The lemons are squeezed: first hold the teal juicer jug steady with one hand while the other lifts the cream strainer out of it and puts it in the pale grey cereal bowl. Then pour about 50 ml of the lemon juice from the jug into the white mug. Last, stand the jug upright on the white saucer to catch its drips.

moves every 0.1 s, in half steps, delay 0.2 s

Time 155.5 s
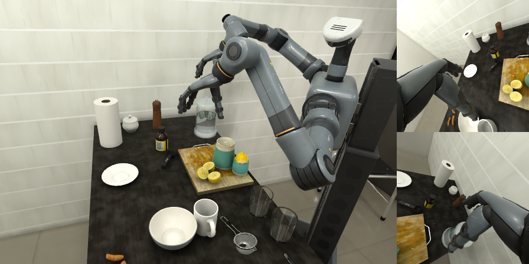C529 R517579531499600500411499545096t517487622i529606624m506607625r482607621e603544583 L508579430501600500589499455096t517513622i529394623m506393625r482393621e578594380

hold
R500496500 L500496500
R500484500e500484500 L500484500e500484500
R500468500e500468500 L500468500e500468500
R502456500e500458500 L502456500e500458500
R502448500e500454498 L502448500e498452500
R500448500e500454498 L502448500e498450500
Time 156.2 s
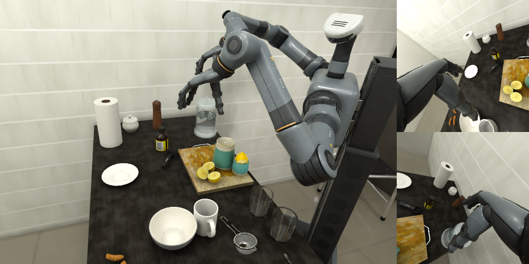C529 R517573531499600500411499545096t517487622i529606624m506607625r482607621e603538583 L507573430501600500589499455096t517513622i529394623m506393625r482393621e578588380

R500454500e500456500 L500454500e500456500
R500458500e500458500 L500458500e500458500
R500460500e500458500 L500460500e500460500
R500460500e500458500 L500458502e500460500
R502458500e500458500 L500458502e500458500
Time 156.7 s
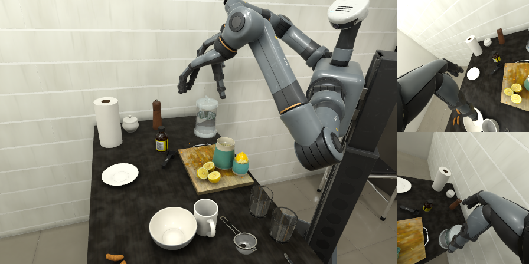C529 R517562531499600500411499545096t517487622i529606624m506607625r482607621e603528582 L508561430501600500589499455096t517513622i529394623m506393625r482393621e577578380

R502460500e500460500 L500458500e500458500
R500464500e500462502 L502464500e502464500
R500474500e500466504 L502474500e504472498
R500488500
hold
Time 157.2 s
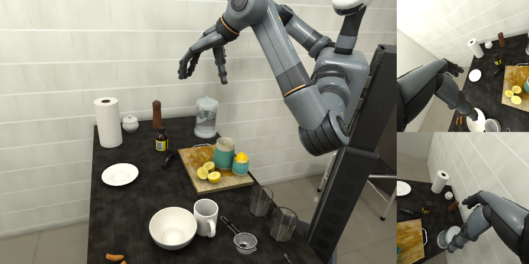C529 R517551531499600500411499545096t517487622i529606624m506607625r482607621e603515583 L508550430501600500589499455096t517513622i529394623m506393625r482393621e578566380

L498500500
hold
hold
hold
Rt500497499i500504498m500502499
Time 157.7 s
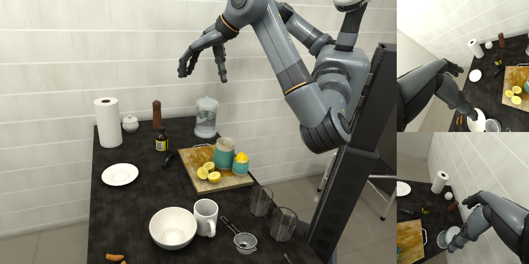C529 R517551531499600500411499545096t517487622i529606623m506607625r482607621e603515583 L508550430501600500589499455096t517513622i529394623m506393625r482393621e578566380

Rt500489495i501513493m500508495r500505498
Rt500481489i502517489m500517489r499511493
Rt500479486i502522484m500518487r498520486
Rr498515488
Rt500492493i501509491m500510492
Rt500497497r499507494
hold
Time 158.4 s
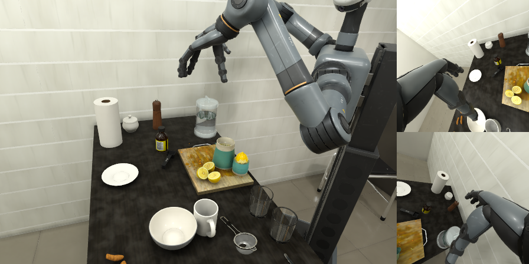C529 R517551531499600500411499545096t517466609i531627610m506625612r480624610e603515583 L507550430501600500589499455096t517513622i529394623m506393625r482393621e578566380

Rt500502501i500497503m500497503r500498502 L502500502
R504510498494498503500t500506506i499491508m500490508r501490508 L505508506500506500500
R508524495488496505500t500512510i499489510m500488510r501489509 L509518515500514500500
R517544489479494510500i499487510m500488509r501490508 L516534527500526500500
R521562486469492515500t500506504i499493505m500495504r500496503 L521550540500536500500
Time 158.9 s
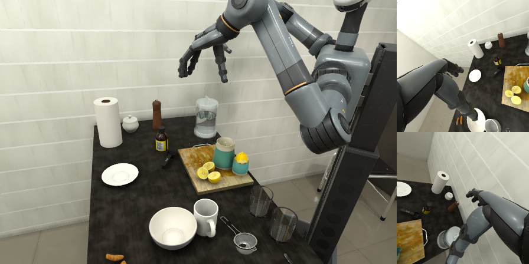C529 R517552531498600498410499544096t517465608i531627609m506627611r480626608e603516584 L508551430501600500589499454096t517513622i529394623m506393625r482393621e578566380

R528582482458490517500i499495503m500496502r500496503 L526564550500546500500
R532594479452488518500t500501500m500498501 L531572559500552500500
R534600475448488520500t500501500 L533578561500554500500
R534602473446488518500t500503501 L533578559500554500500
R532600473447486516500i500498501m500499501 L533576559500554500500
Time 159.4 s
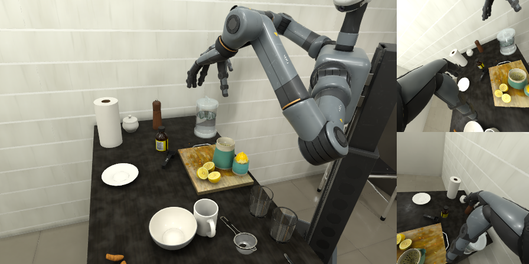C529 R524572525485592463407499536096t517475616i530615619m506616619r481616616e613534603 L515567443501600499563499422096t517513622i529394623m506393625r482393621e580579382

R530600472448486516500i500499500m500501500 L531578559500556500500
R530602474448488516500t500502501i500498501m500499500e538596525 L531578559500556500500e499516508
R530604472447488514500t500501500i500501499m500500499 L531578559500554500500
R531602470447488512500 L533576557500554500500
R531604470447488510500m500501500 L533576559502554500500
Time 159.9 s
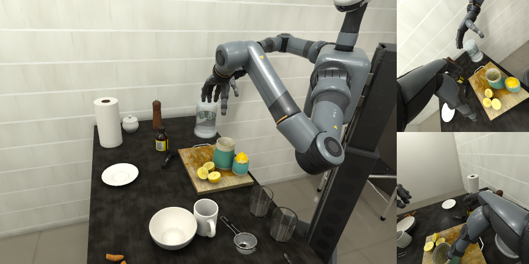C529 R531596517481565427403500525096t517478617i530613619m506616620r481615616e622554611 L523586457500600499521499402096t517513622i529394623m506393625r482393621e581584384

R526602472449488510500 L531576559502554500500
R522600474455490508500 L529576559500554500500
R518596477467492505500 L531578557500556500500
R512590481480496502500 L531576557500554500500
R505586484490498501500 L528566551502546500500
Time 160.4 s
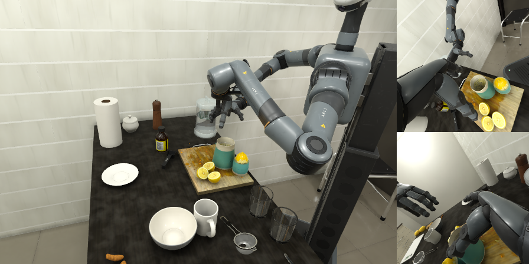C529 R539624508487521403401500513096t517479617i530614618m506616620r481615616e622579606 L532609475500600499466499406096t517513622i529394623m506393625r482393621e573587389

R503582488 L525554542502538500500
R501572490 L518538530500528500500
R499558492 L511520517500516500500
R501540494 L505508506
R500522498
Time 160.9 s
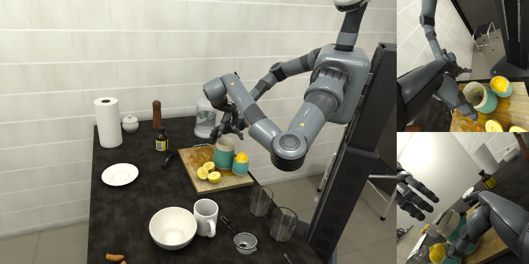C529 R540646504489514402401500511096t517479617i530614618m506616620r481615616e618591597 L538623486500600499434499425096t517513622i529394623m506393625r482393621e566592397

R500510498 L500500500500500500500
L500500500
hold
hold
R499502494 L502506498
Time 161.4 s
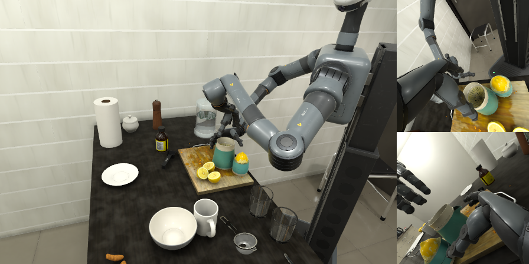C529 R540650504488514402401500512096t517479617i530614618m506616620r481615616e618593596 L539624487500600500433500426096t517513622i529394623m506393625r482393621e566592398

R497506484t500503502i500499501m500497502r500497502 L502516498
R496510472t500505503i500497503m500495503r500495503 L502530496
R495512463i500496503 L502538496t500498501i500502501m500503500r500503500
R495514461t500498499i500499500m500499500 L504540498t500497501m500501500
R497514462t500500499i500497500m500499500 L504540498t500493502i500504501m500502500r500503500
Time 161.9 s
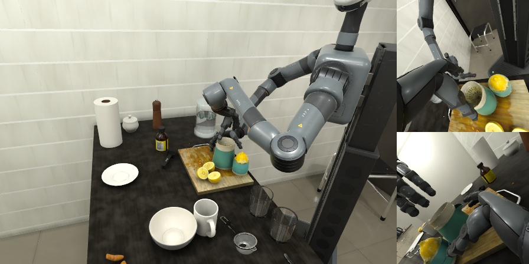C529 R539652499488514402401500512096t517482620i530613620m506612622r482611619e616596592 L539630486500600500433500425096t517512622i529394624m506393625r482394621e568593397

R497512466t500501500i500498500 L502536500t500499500i500501500m500501500
R496508472i500498501m500499501 L500530500t500494501i500504501m500504500
R498506480i500499501 L500520500t500502499i500499500m500501500
R499504488 L500512500
R500502496 L500506500m500499500
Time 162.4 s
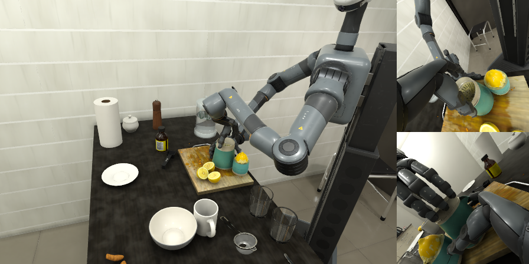C529 R538655490489514402401500512096t517484620i529610621m506611623r482610619e615601586 L540639486500600500433500425092t517506623i529398625m506397625r482397621e570596397

Lt500502500
R500500500
Rt500501501i500499501m500497501r500497502
Rt500503502i500497502m500494502r500495502
Rt500504502i500496502r501494501
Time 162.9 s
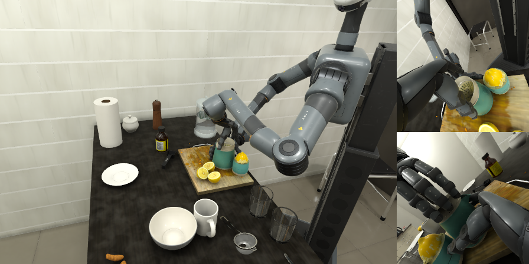C529 R538656490488514402401500512096t517484620i529609621m506610623r482610620e615601586 L540639486500600500433500425096t517510623i529397624m506396625r482397621e570596397

Rt500505502i499495502m500495501r500499500
Rt500504502m500495500
hold
Rt499502501i500498501m500501500
Rt499504501i499493501m500501500
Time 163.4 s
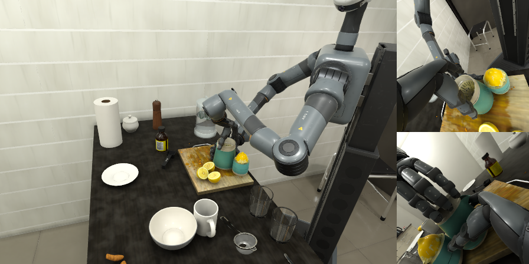C529 R538656490488514402401500512096t517489622i529604624m506603624r482607621e615601586 L540639486500600500433500425096t517510623i529397624m506396625r482397621e570596397

Rt500502501
Rt500504501i500497501m500498500
Rt500510502i500498501m500497500
Rt500516504i500495502m500495501r500499500
Ri499492502
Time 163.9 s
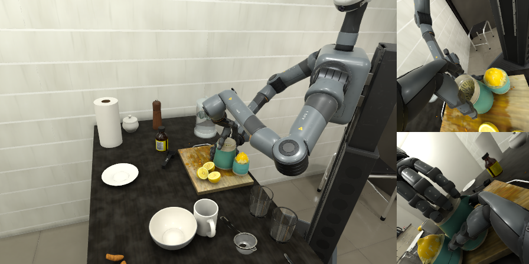C529 R538656490488514402401500512096t517490623i529603624m506603624r482607621e615601586 L540639486500600500433500425096t517510623i529397624m506396625r482397621e570596397

Rt500514503i499491502r500497501
Rt500511503i499490503r500497501
Rm500494500
hold
Lt500497501i500502500m500503500r500503500
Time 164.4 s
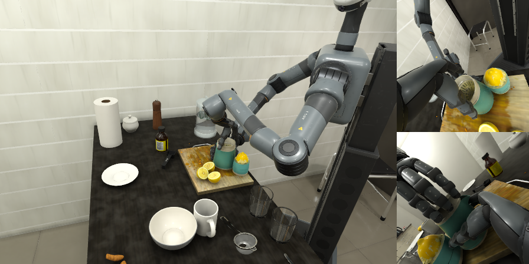C529 R538655490488514402401500512093t517493624i529603625m506602625r482605621e615601586 L540639486500600500433500425096t517510623i529397624m506396625r482397621e570596397

Rt500512502m500497500 Lt500495501i500505500m500505500r500505500
Li500505500m500505500
Lt500495500i500505500m500505500r500505500
Lt500496500i500505500m500505500r500505500
Lt500496500i500505500m500505500r500505500
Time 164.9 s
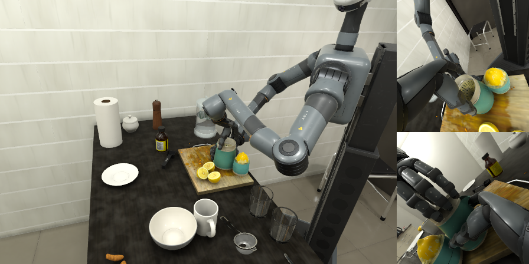C529 R538655490488514402401500512092t517493624i529602625m506601625r482604622e615601586 L540639486500600500433500425086t517504624i528403625m506402625r483402621e570596397

Lt500496500i500505500m500505500r500505500
Lt500496500i500505500m500505500r500505500
Li500505500m500500501r500505500
Lt500499500i500501500m500501500r500505500
Lt500492501i500504501m500503500
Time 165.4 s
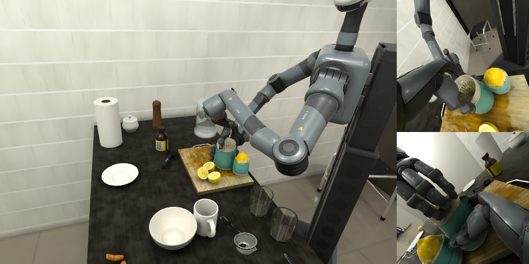C529 R538655490488514402401500512092t517493624i529602625m506601625r482604622e615601586 L540639486500600500433500426076t517500624i528409625m506406625r483409621e570596397

Lt500486501i500507501m500505500
Lt500484501i499509501m500505500
L500496500m500506499
L500490500i499509500
L500478500t501486500
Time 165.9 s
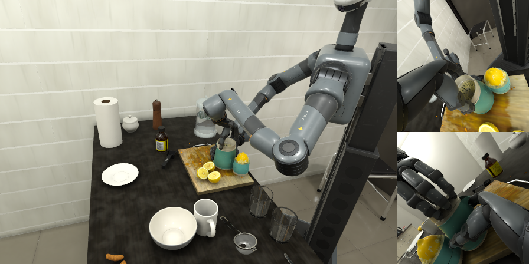C529 R538655490488514402401500512092t517493624i529602625m506601625r482604622e615601586 L540639486500600500433500425074t516498624i528409625m506406625r484413621e570596397

L500466500m500506500
L502454500
L500442498
L495440490500496500500
L488446475500490500500
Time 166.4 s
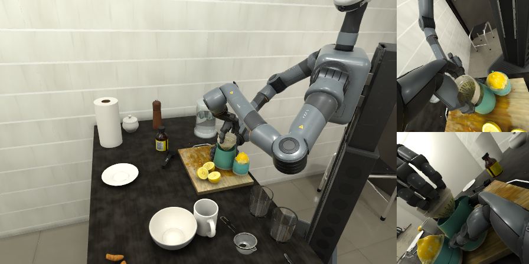C529 R538655490488514402401500512092t517493624i529602625m506601625r482604622e615601586 L540629486500600500433500425073t516498624i528410625m506407624r484413621e568593397

L478460454500482500500
L466474433500474500500
L457488416500468500500t502485501
L452496406500464500500
L450500403500462500500
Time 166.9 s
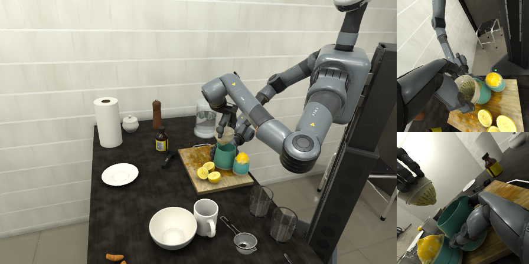C529 R538655490488514402401500512092t517493624i529602625m506601625r482604622e615601586 L532620471499600500449500414073t516498624i528410625m506407624r484413621e575587388

L450500403500462500500
L450500401498464500500
L450500401498464500500
L450500403500462500500
L450500403500462500500
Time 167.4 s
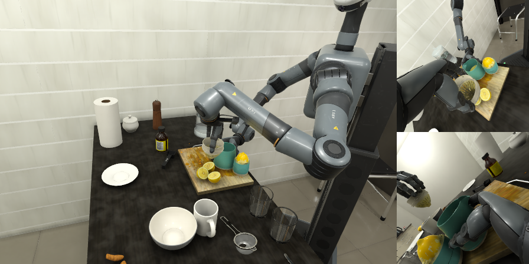C529 R538655490488514402401500512092t517493624i529602625m506601625r482604622e615601586 L519619445500600500481500402073t517498624i528410625m506407624r484413621e588587382

L450500403498464500500
L450502403498464500500
L452510408500464500500
L455518410500464500500
L457528416498468500500
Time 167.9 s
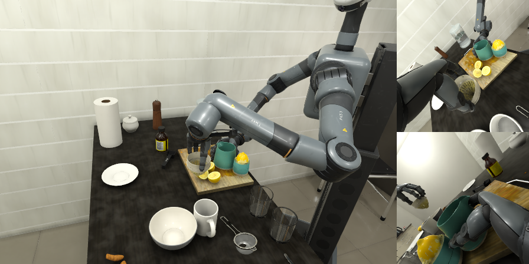C529 R538655490488514402401500512092t517493623i529602625m506601625r482604622e615601586 L506621419500600501516501401073t517498624i528410625m506407624r484413621e591587381

L457536420498470502500
L458542422498470502500
L462546425500470500500e490500503
L466542433500474500500
L470534445498478502500
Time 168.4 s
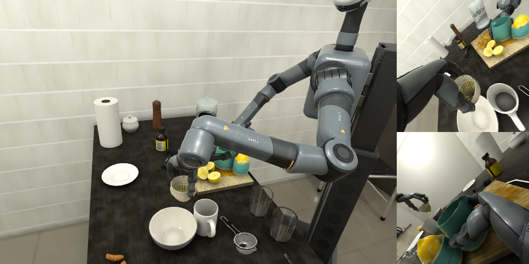C529 R538655490488514402401500512092t517493623i529602625m506601625r482604622e615601586 L496629399500600500541500409073t517498624i528410625m506407624r484413621e590588382

Rt501511503i500493502 L479522464498486502500
L488512479498492502500
L495506492
L498502498500498500500
hold
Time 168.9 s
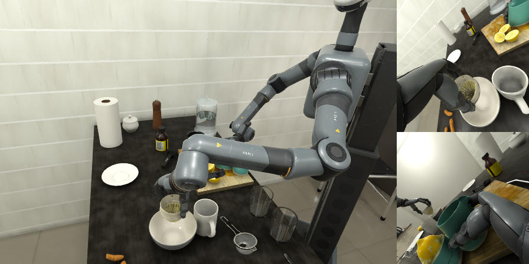C529 R538656490488514402401500512093t517492623i529601625m506601625r482604622e615601586 L490636388500600500554500416073t517498624i528410625m506407624r484413621e586588383

hold
L500506502
L502516500
L502530498
L502542498
